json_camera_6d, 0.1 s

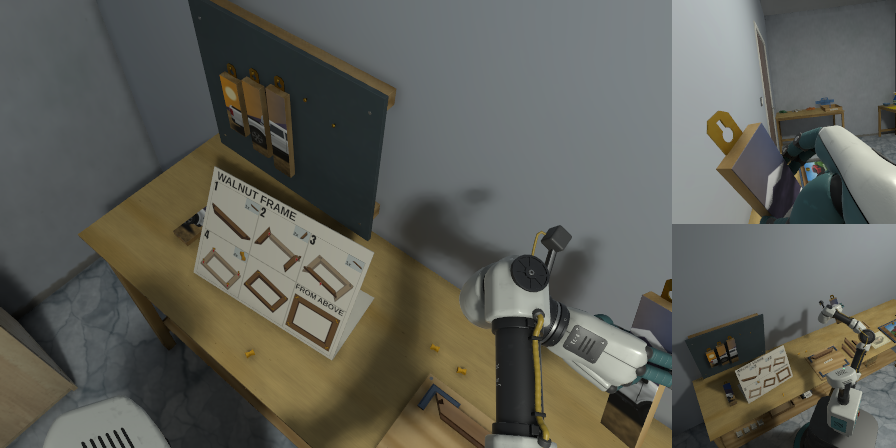R 410 166 664, 81 23 55, 43 40 -81, 51, tips 15 14 124, 23 80 125, 6 79 126, -10 42 56, -22 41 51. Base. Camera 1122, 2 -59 -81
{"arm": {"position": [0.410, 0.166, 0.664], "rotation": [0.403, -0.886, -0.230, 0.431, 0.405, -0.806], "gripper": 0.051, "thumb": [0.015, 0.014, 0.124], "index": [0.023, 0.080, 0.125], "middle": [0.006, 0.079, 0.126], "ring": [-0.010, 0.042, 0.056], "little": [-0.022, 0.041, 0.051]}, "base": [0.000, 0.000, 0.000]}

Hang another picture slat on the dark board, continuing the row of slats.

{"arm": {"position": [0.411, 0.167, 0.664], "rotation": [0.402, -0.887, -0.227, 0.432, 0.403, -0.807], "gripper": 0.036, "thumb": [0.015, 0.035, 0.120], "index": [0.023, 0.073, 0.125], "middle": [0.006, 0.064, 0.122], "ring": [-0.010, 0.042, 0.057], "little": [-0.021, 0.041, 0.052]}, "base": [0.001, 0.002, 0.006]}
